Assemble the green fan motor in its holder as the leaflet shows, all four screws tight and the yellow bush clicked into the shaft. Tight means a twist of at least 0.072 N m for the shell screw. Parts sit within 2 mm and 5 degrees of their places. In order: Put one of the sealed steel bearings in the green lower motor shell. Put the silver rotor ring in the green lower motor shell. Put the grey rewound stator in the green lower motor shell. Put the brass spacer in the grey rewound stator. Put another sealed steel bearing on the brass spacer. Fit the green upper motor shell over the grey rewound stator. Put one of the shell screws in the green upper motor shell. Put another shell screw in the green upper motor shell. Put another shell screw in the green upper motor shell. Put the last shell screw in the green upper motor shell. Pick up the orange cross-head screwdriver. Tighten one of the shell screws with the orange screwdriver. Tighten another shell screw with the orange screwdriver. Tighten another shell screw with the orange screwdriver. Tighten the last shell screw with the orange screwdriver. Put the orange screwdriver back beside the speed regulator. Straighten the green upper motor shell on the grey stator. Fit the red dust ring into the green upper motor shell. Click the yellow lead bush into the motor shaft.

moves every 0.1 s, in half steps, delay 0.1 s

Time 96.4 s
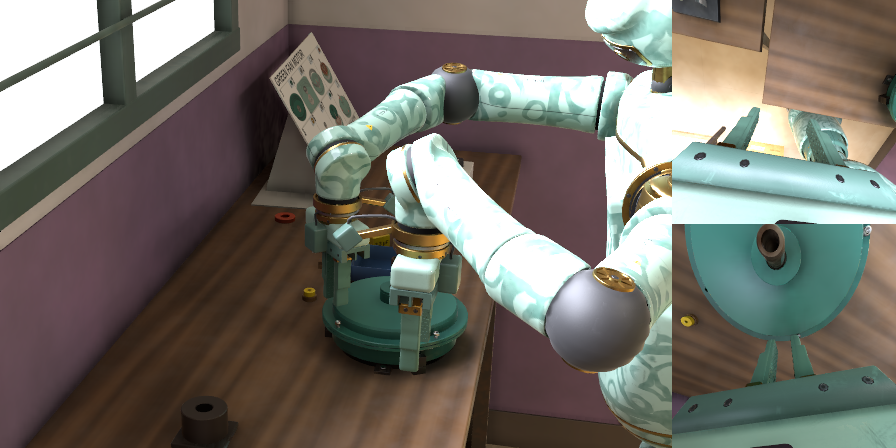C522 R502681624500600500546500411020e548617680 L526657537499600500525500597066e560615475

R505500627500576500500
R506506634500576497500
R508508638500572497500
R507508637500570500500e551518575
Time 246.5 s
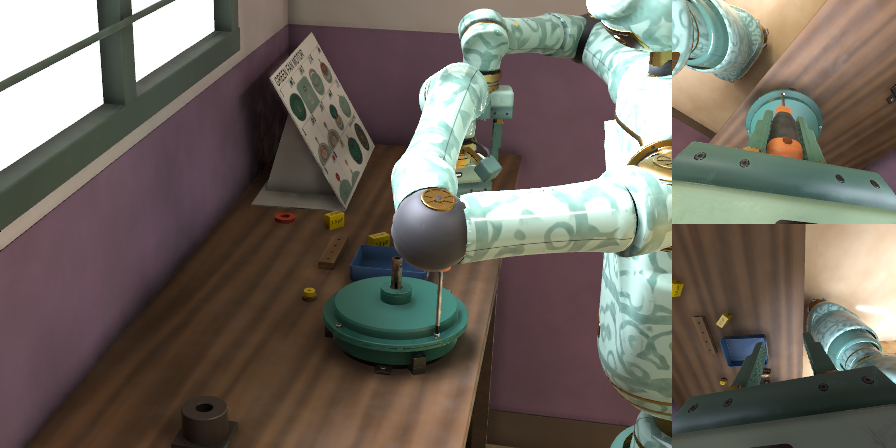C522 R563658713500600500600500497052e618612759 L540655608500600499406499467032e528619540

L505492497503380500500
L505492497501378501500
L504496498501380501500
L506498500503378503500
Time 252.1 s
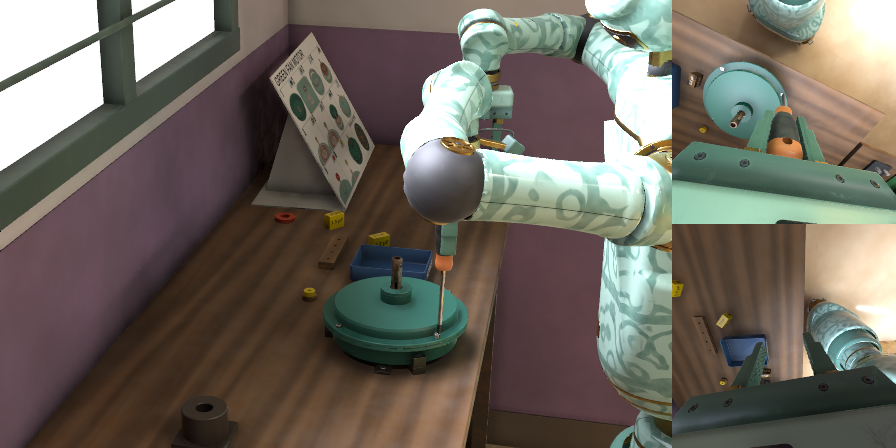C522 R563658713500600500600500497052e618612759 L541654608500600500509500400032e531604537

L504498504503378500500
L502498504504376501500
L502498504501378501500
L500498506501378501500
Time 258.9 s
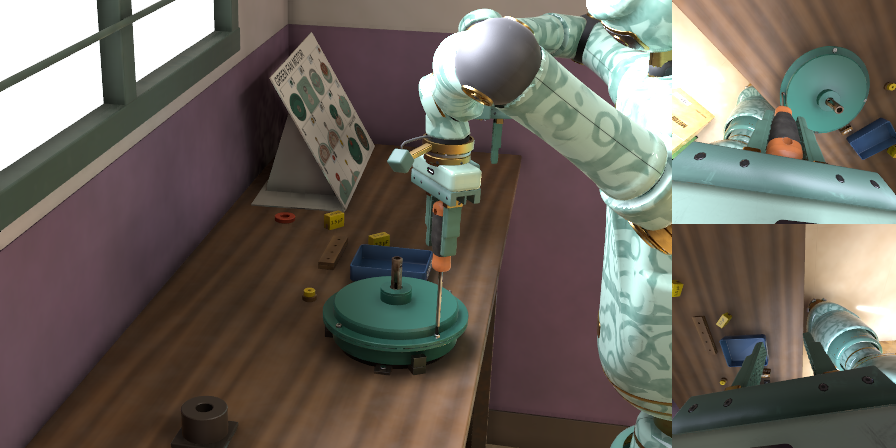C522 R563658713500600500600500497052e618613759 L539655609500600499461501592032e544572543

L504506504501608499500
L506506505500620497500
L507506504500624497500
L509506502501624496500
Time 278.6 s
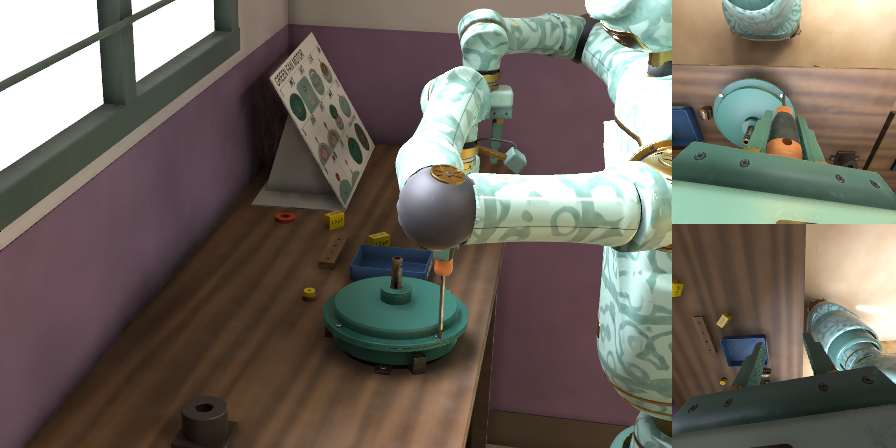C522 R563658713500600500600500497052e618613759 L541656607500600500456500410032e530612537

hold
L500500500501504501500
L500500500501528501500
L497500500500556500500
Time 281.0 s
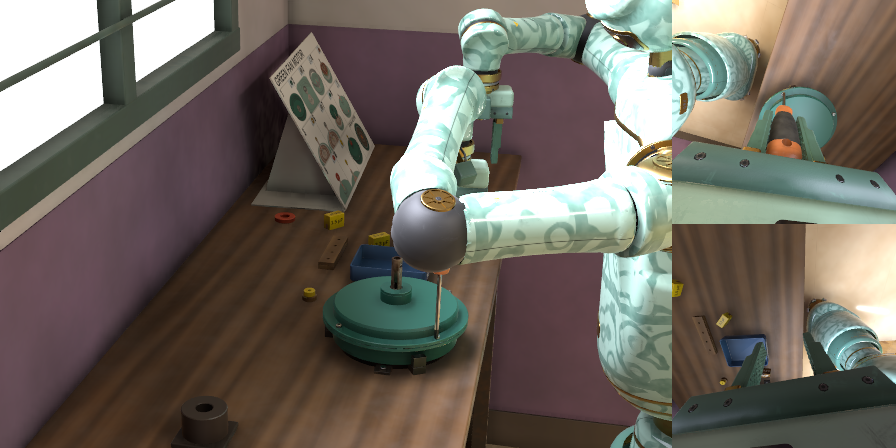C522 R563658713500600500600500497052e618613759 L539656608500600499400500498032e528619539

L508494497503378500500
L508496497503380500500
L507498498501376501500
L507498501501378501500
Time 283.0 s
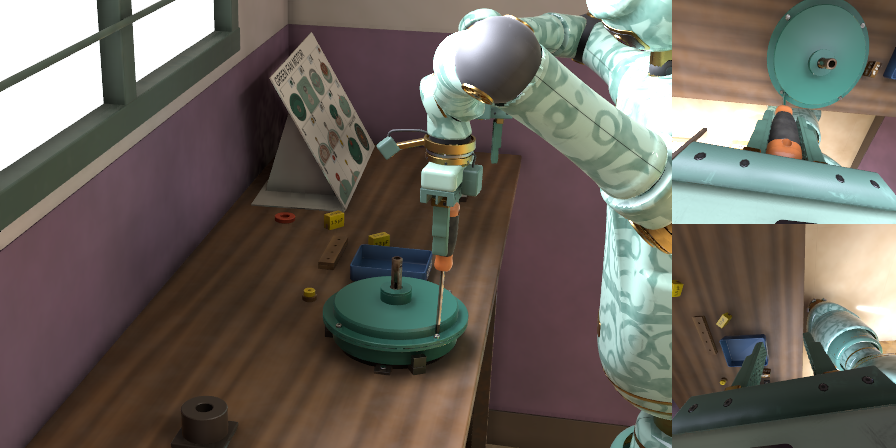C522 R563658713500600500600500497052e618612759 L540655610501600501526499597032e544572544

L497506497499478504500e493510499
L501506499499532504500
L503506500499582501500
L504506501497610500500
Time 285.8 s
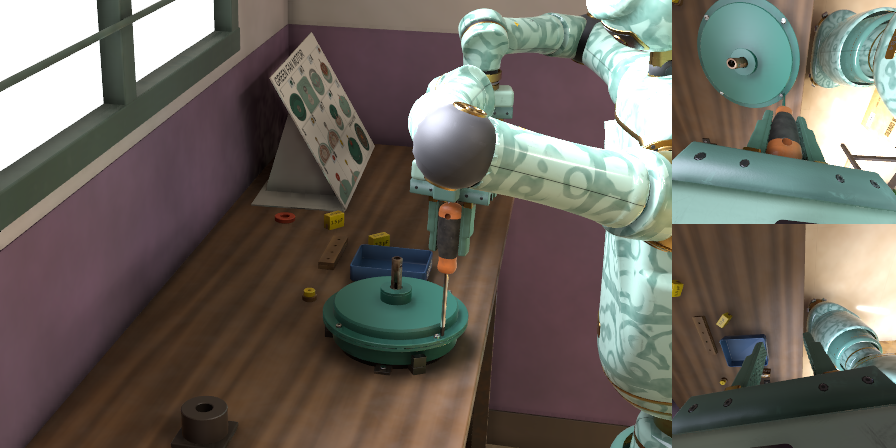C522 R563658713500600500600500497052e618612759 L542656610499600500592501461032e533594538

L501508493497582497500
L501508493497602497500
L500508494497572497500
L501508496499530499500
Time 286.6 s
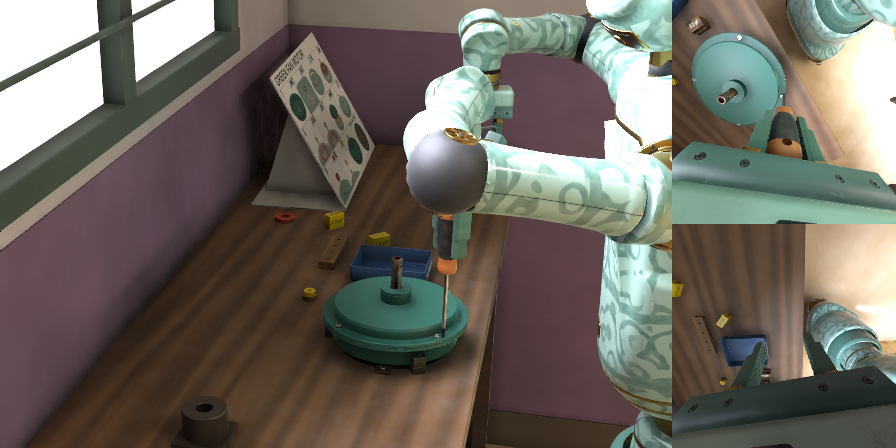C522 R563658713500600500600500497052e618612759 L542656609500600501552500414032e532601537

L498508493497574500500
L497508492499598499500
L497508495499572499500
L499508499497530500500
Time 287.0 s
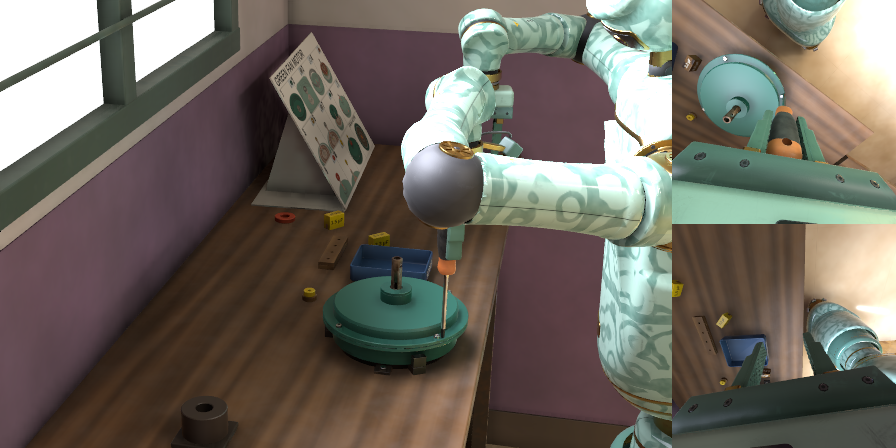C522 R563658713500600500600500497052e618612759 L542656608500600500508500400032e531606537

hold
hold
L498508496500530500500
L496508496500562500500e496538499
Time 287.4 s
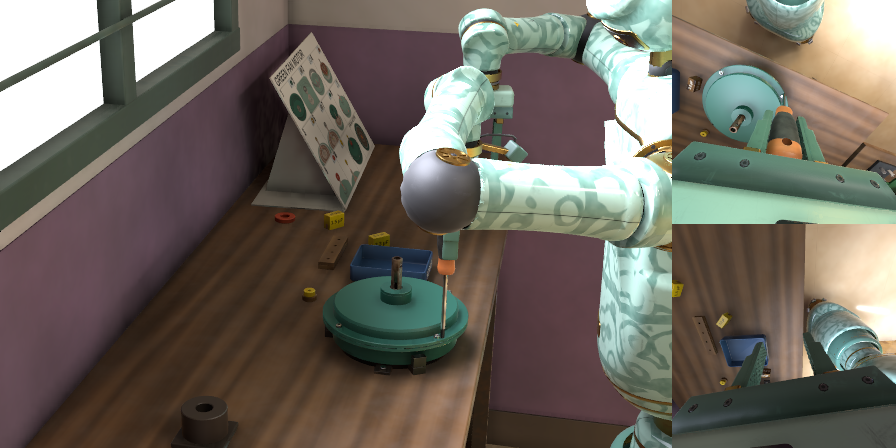C522 R563658713500600500600500497052e618612759 L542656608500600500495500400032e530607537

L493508496499592499500e493552505
L493508496497604500500
L496508499499574501500
hold
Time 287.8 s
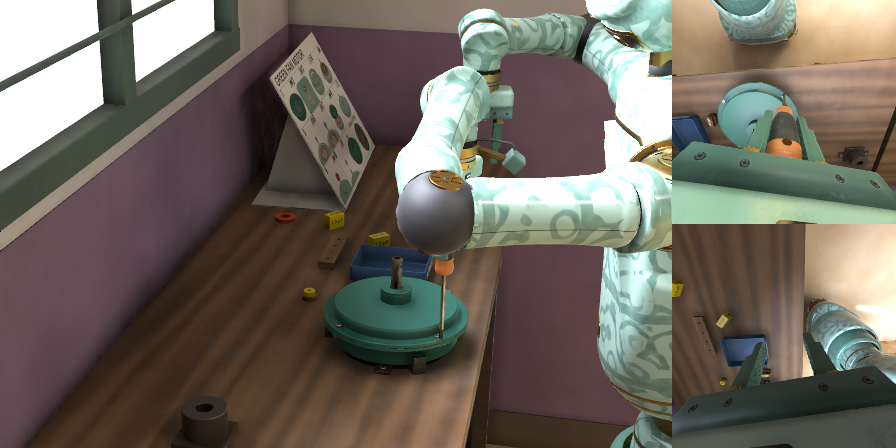C522 R563658713500600500600500497052e618613759 L541656607501600499442500418032e529614538

L497508500501508501500
hold
hold
L497508500501522501500
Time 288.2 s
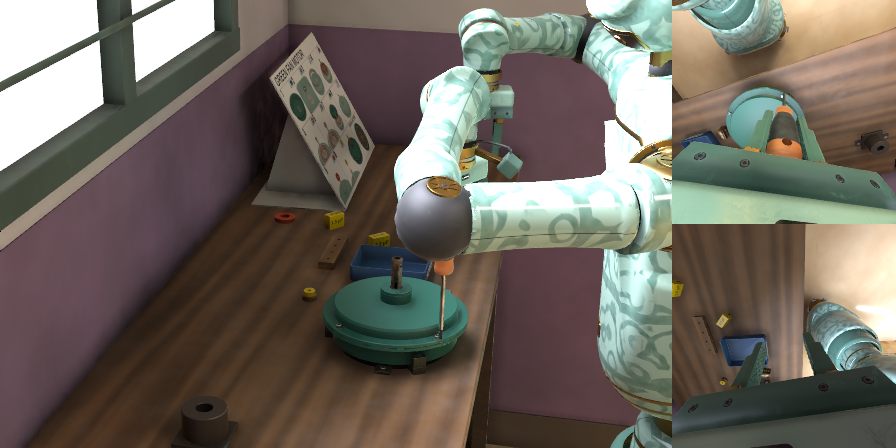C522 R563658713500600500600500497052e618612759 L541656607501600499432500427032e529616538

L497508500501546501500
L493508502501580501500
L492508503501602501500e499536504
L493508502501574501500e500524503
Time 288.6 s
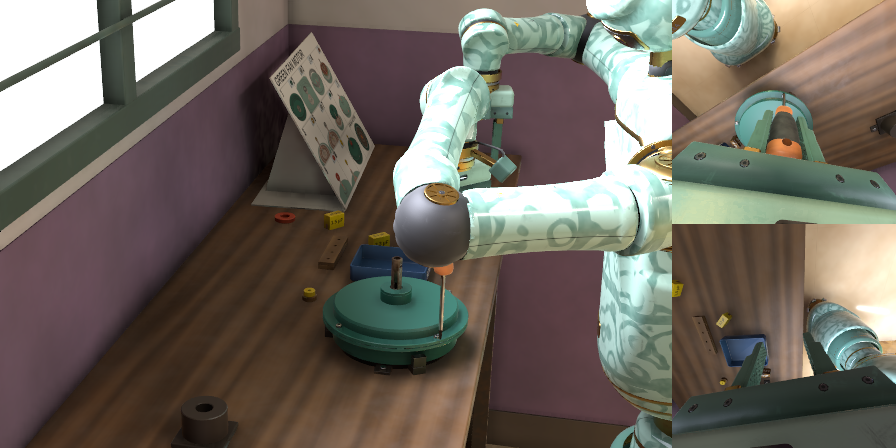C522 R563658713500600500600500497052e618612759 L541656607501600499413500451032e529619539

hold
L497508500501508501500
hold
hold
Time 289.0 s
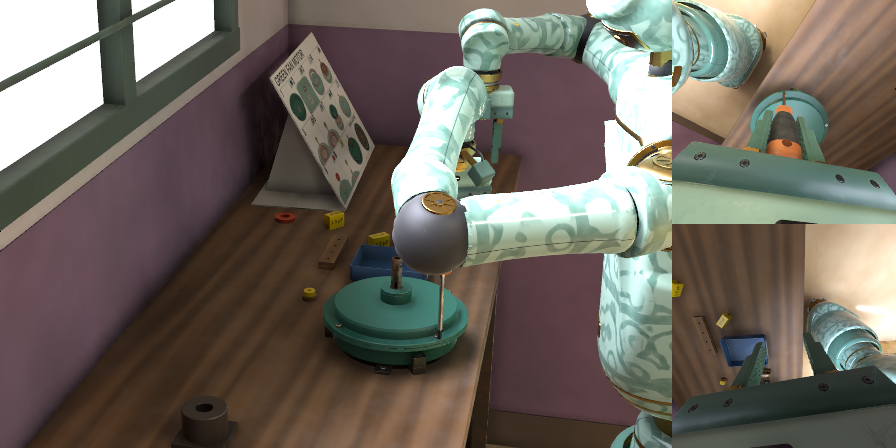C522 R563658713500600500600500497052e618612759 L540656607501600499402501481032e528620540

L496508502500536503500e500506500
L495508503500564503500e500508500
L496508502501550501500e501510499
hold
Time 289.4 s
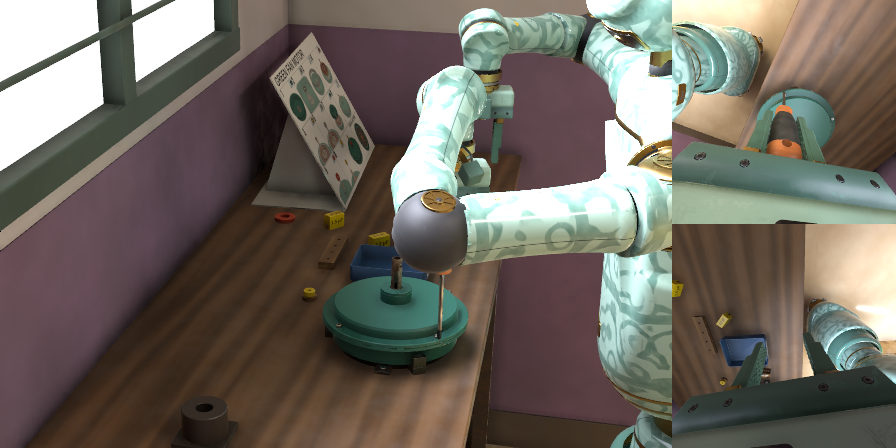C522 R563658713500600500600500497052e618612759 L540656608501600499400501503032e528620540

hold
hold
L497500497502454504500
L500494494503404505500
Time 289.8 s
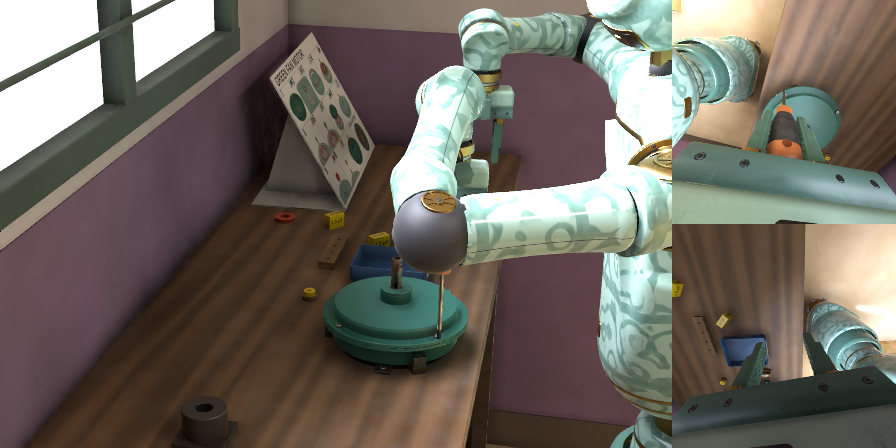C522 R563658713500600500600500497052e618612759 L540656608502600499401502511032e528620540

L502492494503380505500
L507492495503376503500
L508496497503376500500
L507498498503376500500
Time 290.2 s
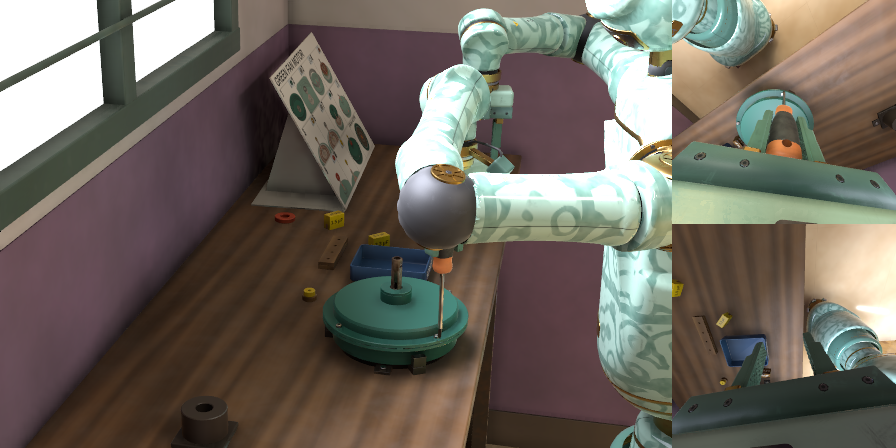C522 R563658713500600500600500497052e618612759 L540655607500600500422500438032e530610537

L507498501501378501500
L507498504501378501500
L506498505503380500500e510460501
L504498504503380500500e509464502
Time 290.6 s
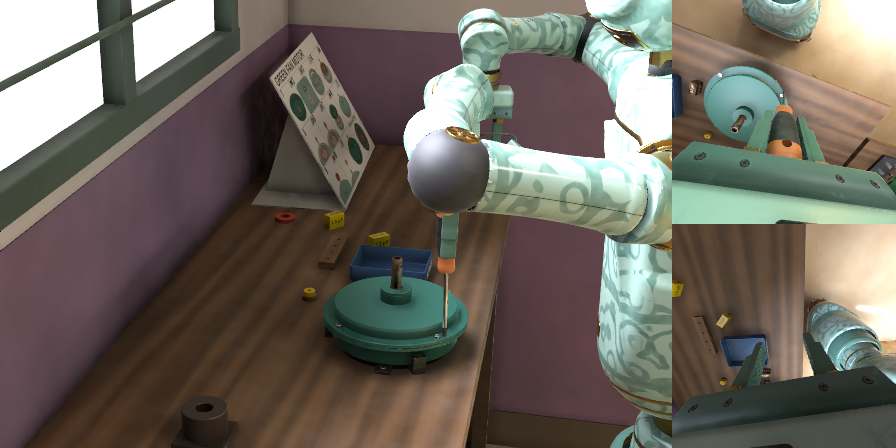C522 R563658713500600500600500497052e618612759 L542655607500600500501500400032e532599536

L502498504501378501500
L502498504501378501500
L502498507501376501500
L499498507503378500500
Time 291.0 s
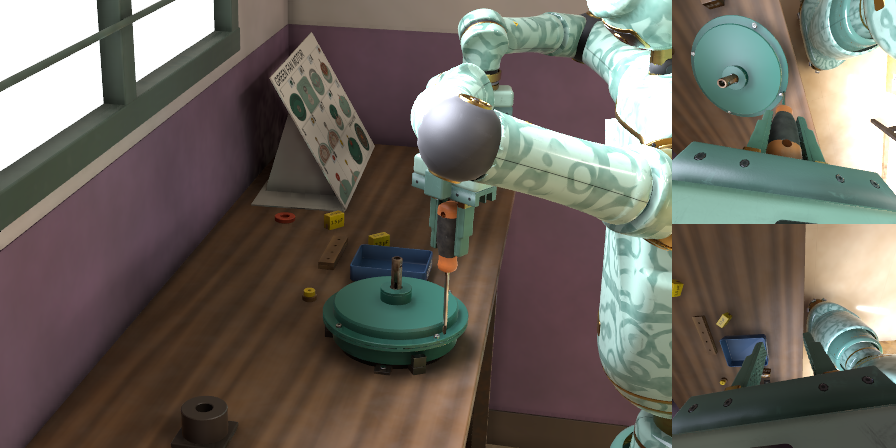C522 R563658713500600500600500497052e618612759 L542655609500600500579500438032e535590538

L496498504503376500500
L495498503501378501500
L495498503501378501500
L495498503501376501500e531446519
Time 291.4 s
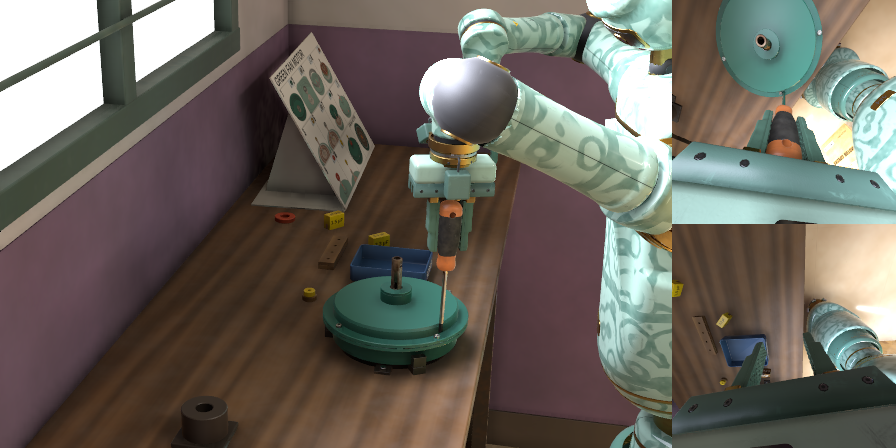C522 R563658713500600500600500497052e618612759 L542655610500600500597500522032e539581540

L493500499503378503500
L493502499503382503500e520470507
L491506498502394504500e503494503
L493510496500410506500e494506500
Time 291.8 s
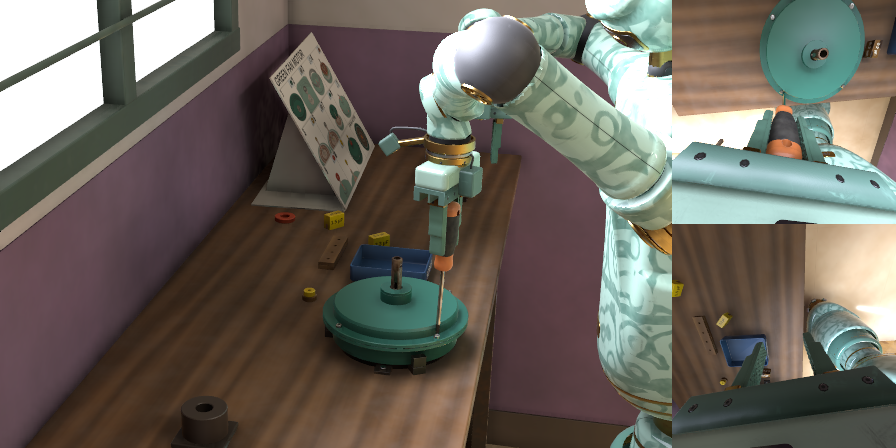C522 R563658713500600500600500497052e618612759 L541655610502600500543499590032e544572544

L493512496499442504500e493510499
Le493510499
L499506499499526501500
L503506500499568501500
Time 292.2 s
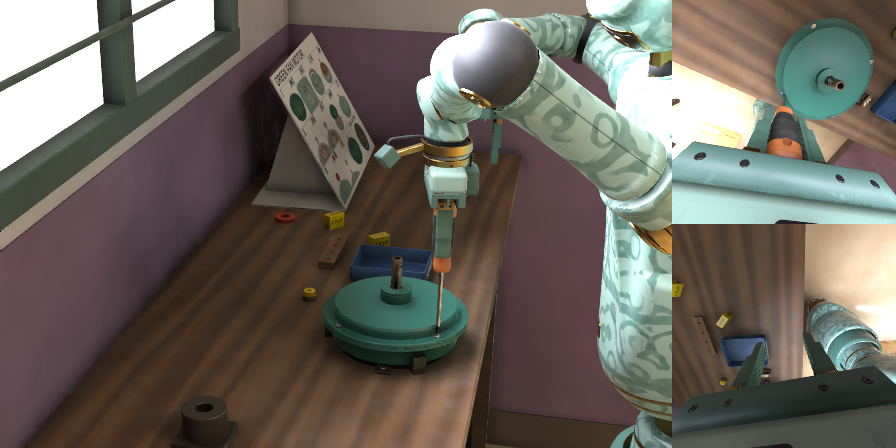C522 R563658713500600500600500497052e618613759 L540656610501600501499499600032e543573543

L506508500499600501500
L507508501499608501500
L506508500499574501500
L501508499500530500500
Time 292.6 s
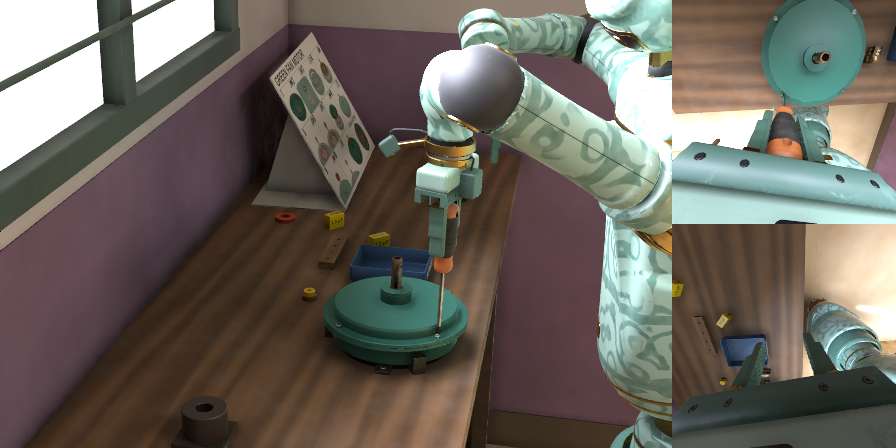C522 R563658713500600500600500497052e618613759 L540656610500600500557500582032e539580541

hold
hold
L503508500499526499500
L504508498499554499500
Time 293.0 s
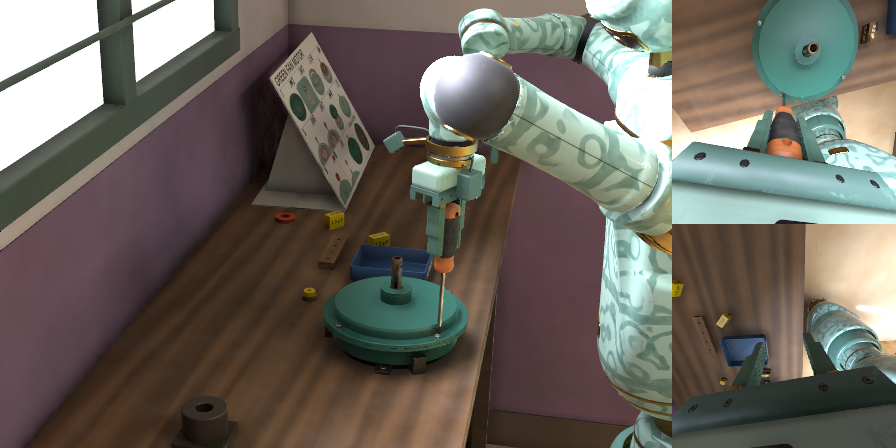C522 R563658713500600500600500497052e618613759 L541656610500600500566500575032e539581541

L505508497499586499500
L507508495499602499500
L507508495499574499500
hold
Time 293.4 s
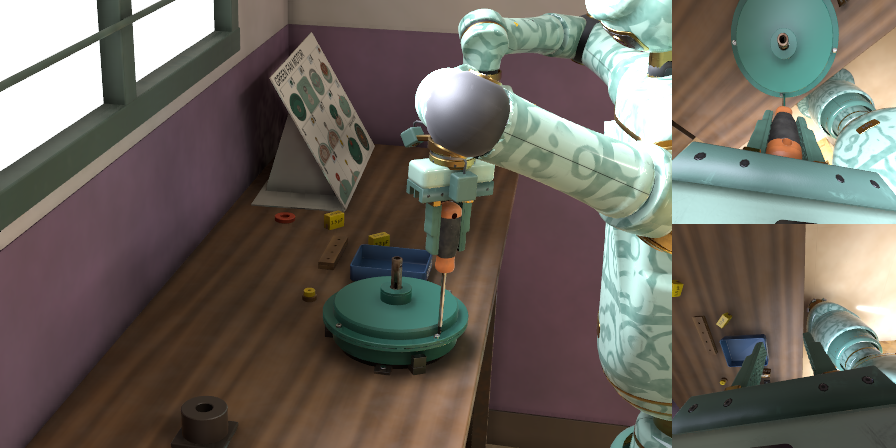C522 R563658713500600500600500497052e618613759 L541656610499600500595501531032e536587540

hold
L501508499498504496500
hold
hold
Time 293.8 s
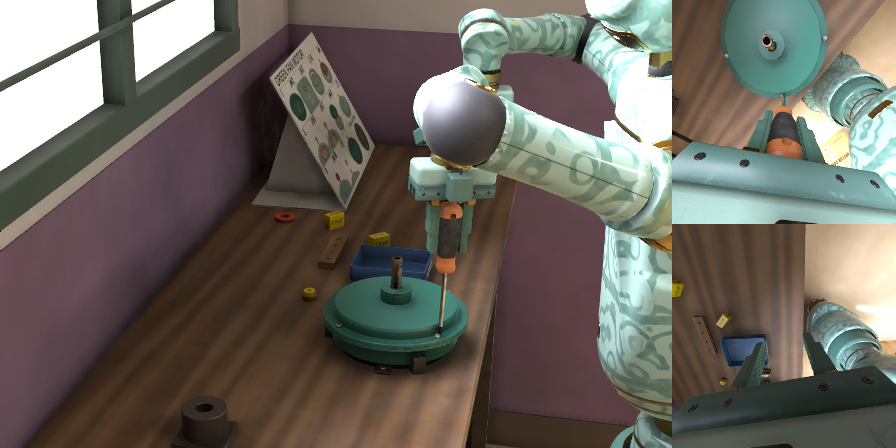C522 R563658713500600500600500497052e618613759 L541656610499600501598501519032e535588539

L505508497499522499500
L507508495499548499500
L505508494497582497500
L505508494497600497500
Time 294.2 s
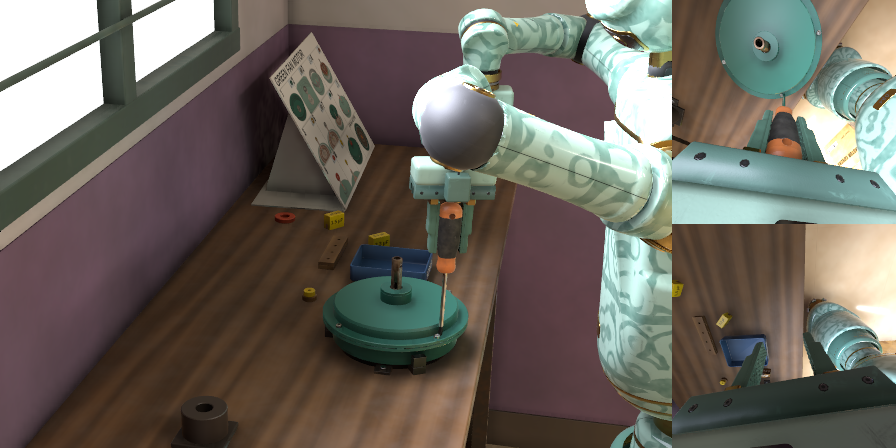C522 R563658713500600500600500497052e618613759 L542656610499600501600501503032e535590539

L504508496497572497500
L504508496499532499500
L501508496
hold
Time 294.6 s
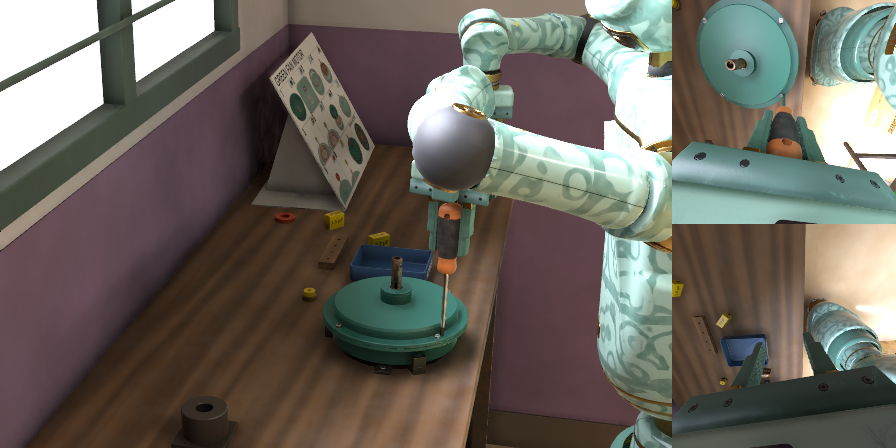C522 R563658713500600500600500497052e618613759 L542656609499600500590501457032e533595538

L500508497497506497500
L501508496497524497500
L502508494499550499500
L502508491499584499500
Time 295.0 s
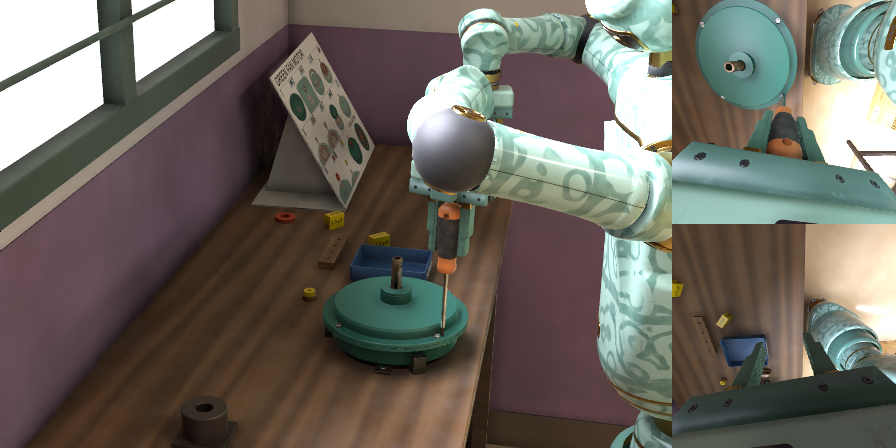C522 R563658713500600500600500497052e618613759 L542656609500600500588500452032e533596538

L501508493496602499500
L500508494496572499500
L500508497499530499500
hold
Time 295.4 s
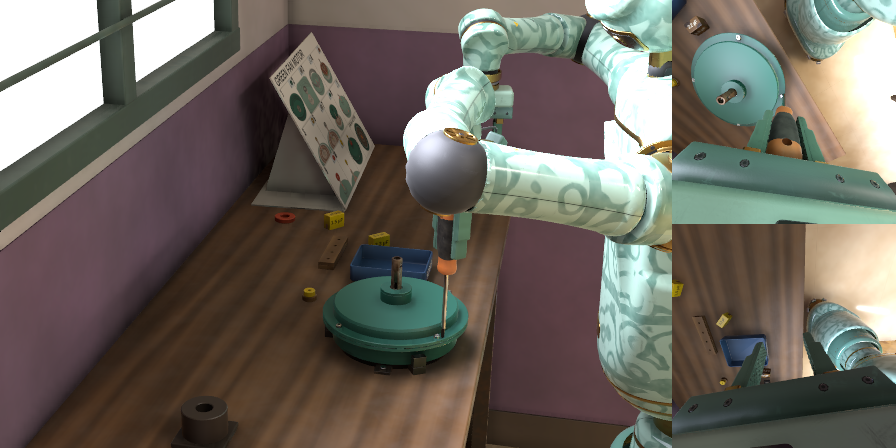C522 R563658713500600500600500497052e618613759 L542656608500600500548500412032e531601537

L500508497
L500508497500506500500
L500508497499520499500
L498508496499542499500
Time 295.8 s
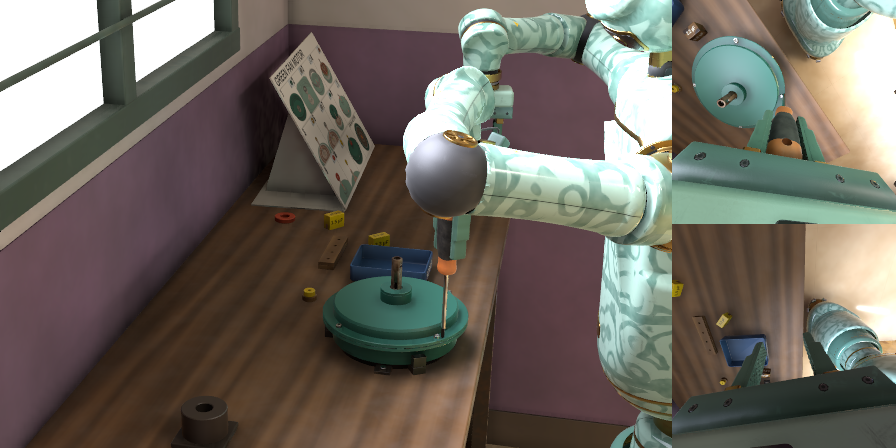C522 R563658713500600500600500497052e618613759 L542656608500600500545500411032e531602537

L497508495497576500500
L495508493497600500500e492550500
L497508495499574501500
L500508497500530500500
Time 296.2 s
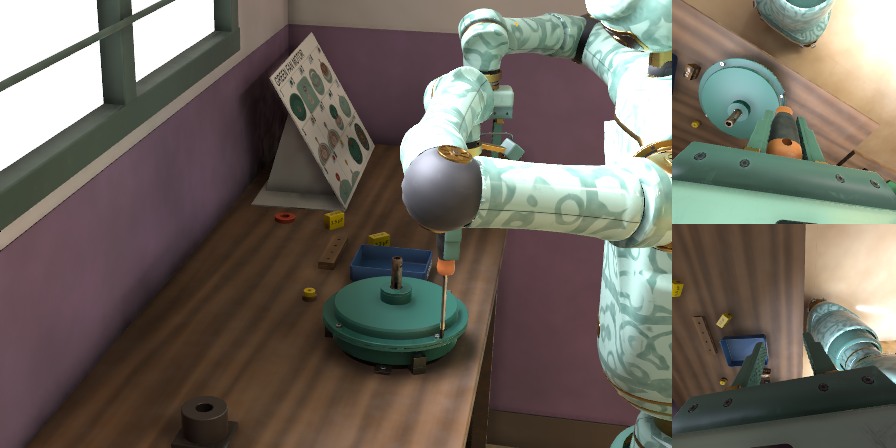C522 R563658713500600500600500497052e618612759 L542656607500600500498500400032e530608537

L499508499
L499508499
L499508499500504500500
L499508499500522500500
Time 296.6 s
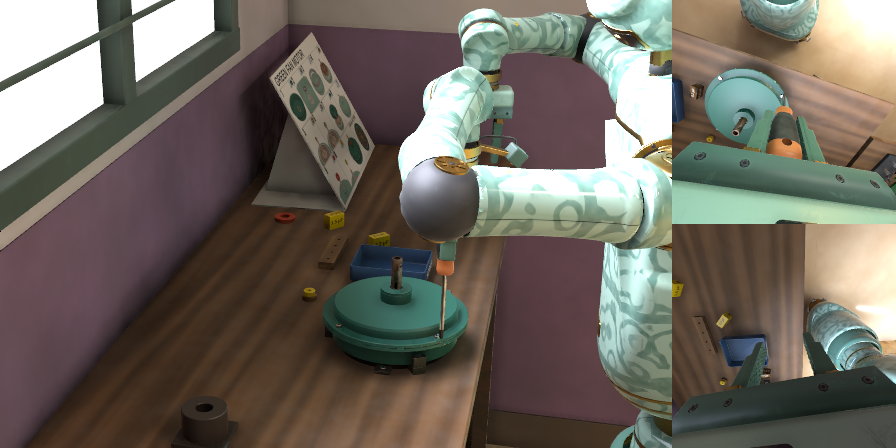C522 R563658713500600500600500497052e618612759 L542656607500600500486500401032e530609537

L497508497500546500500
L494508498500580500500
L494508498500600500500
L496508499499574501500
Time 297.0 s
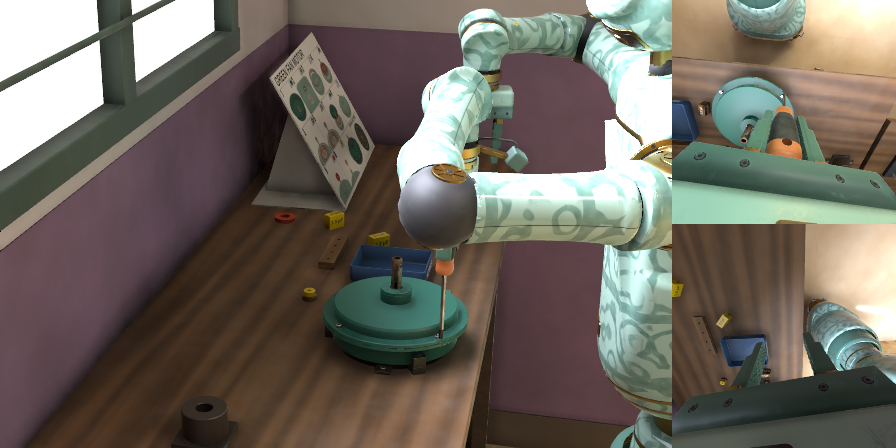C522 R563658713500600500600500497052e618612759 L541656607501600500457500410032e530612537

hold
L497508500501508501500
hold
hold
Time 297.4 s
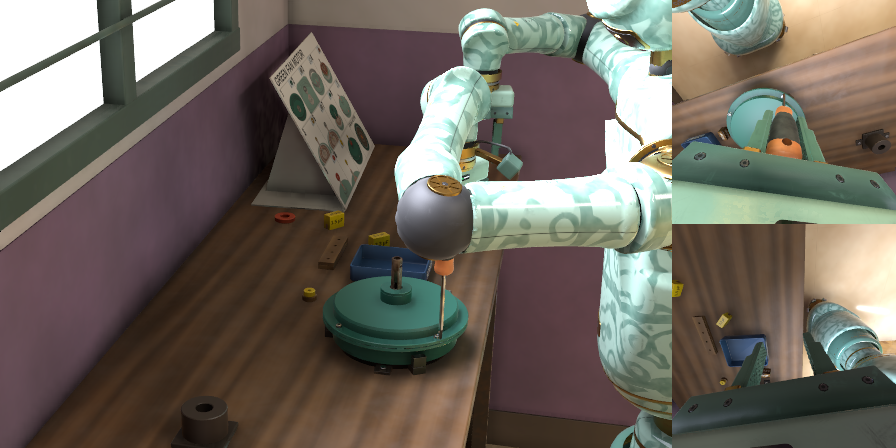C522 R563658713500600500600500497052e618612759 L541656607501600499431500428032e529615538

L497508500501522501500
L494508500501548501500
L493508502501580501500
L492508503501600501500
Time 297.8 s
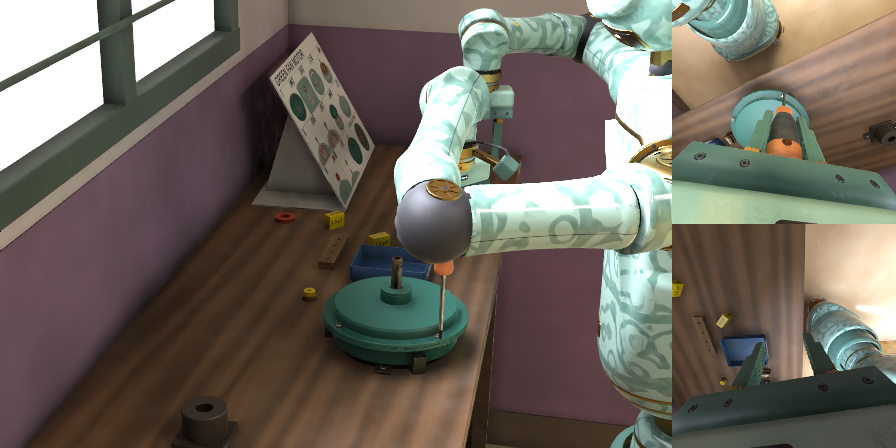C522 R563658713500600500600500497052e618612759 L541656607501600499420500440032e529617538

L493508502501574501500
L496508502
hold
hold
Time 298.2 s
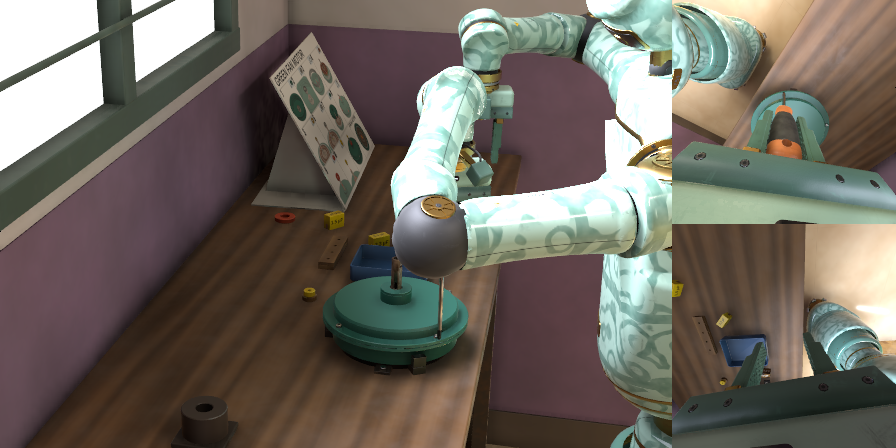C522 R563658713500600500600500497052e618612759 L540656607501600499402501483032e529622540

L496508502501534501500e501500496
L495508503501562501500e500502497
L496508502501548501500e500508497
hold
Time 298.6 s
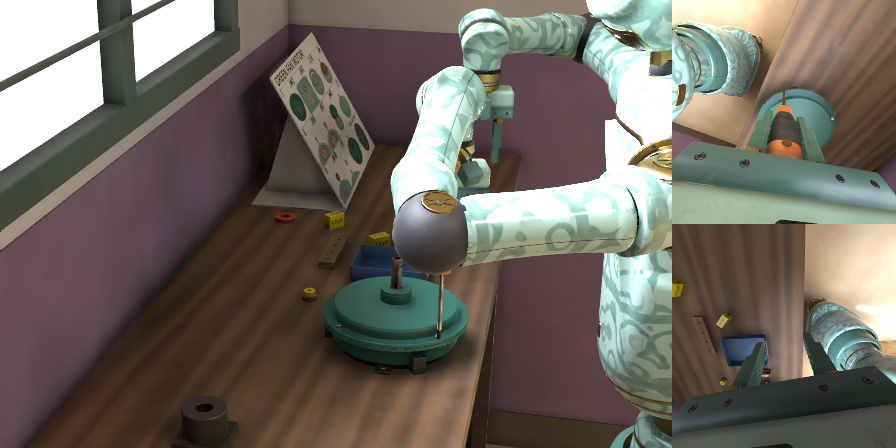C522 R563658713500600500600500497052e618612759 L540656608501600499400501503032e528620540

hold
hold
L497500497502454504500
L500494494503404505500
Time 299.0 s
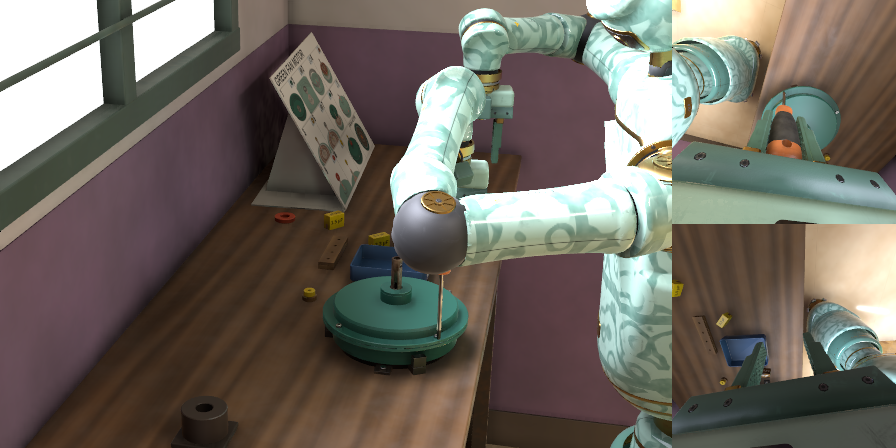C522 R563658713500600500600500497052e618613759 L540656608501600499401502511032e528620540

L502492494503380503500
L507492495503376500500
L508496497501378501500
L507498498501378501500
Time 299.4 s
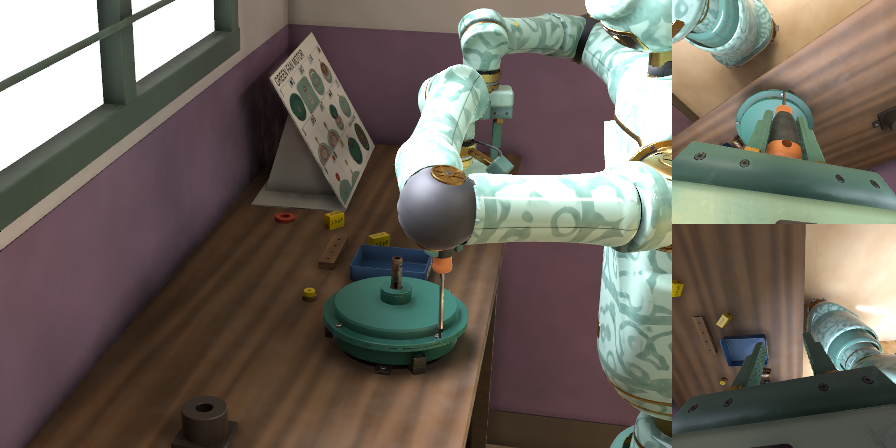C522 R563658713500600500600500497052e618613759 L540655607501600500422500437032e530610537

L507498501501378501500e508460497
L507498501501378501500
L507500504501378501500
L506498505501378501500
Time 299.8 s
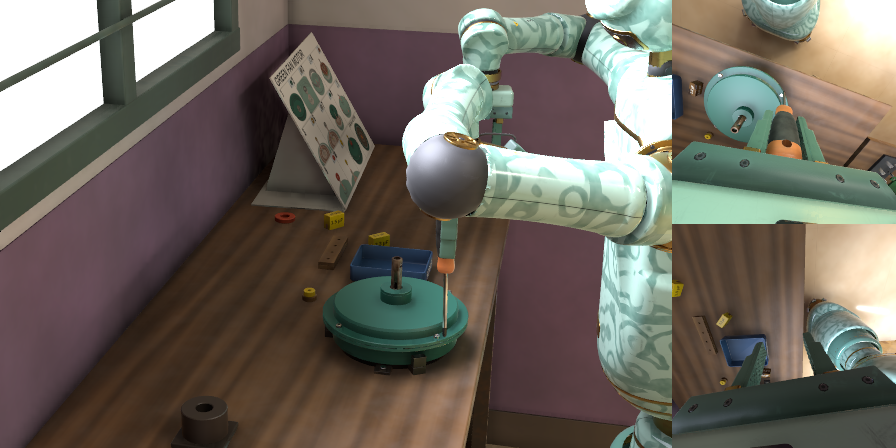C522 R563658713500600500600500497052e618612759 L542655607500600500500500400032e532601536

L503498505501378501500
L500498506503376500500
L499498507503376500500
L498498506501378501500
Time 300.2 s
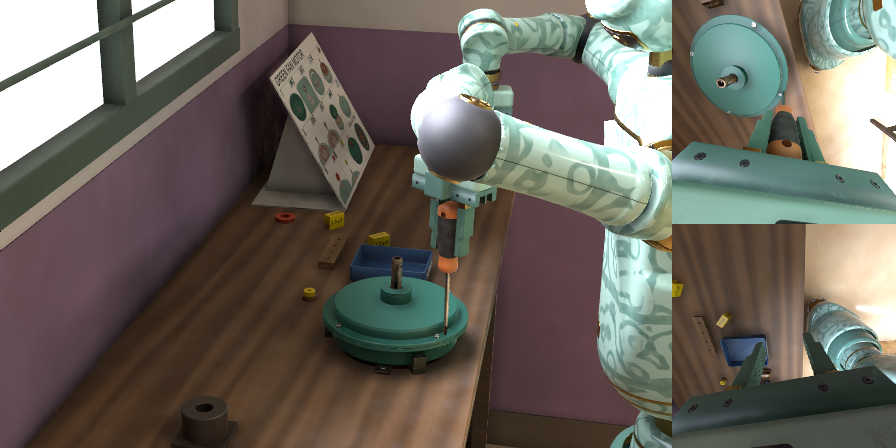C522 R563658713500600500600500497052e618612759 L542655609500600500579500438032e535591537

L498498506501376501500
L496498504501378501500
L495498503501378501500
L494498500501378501500
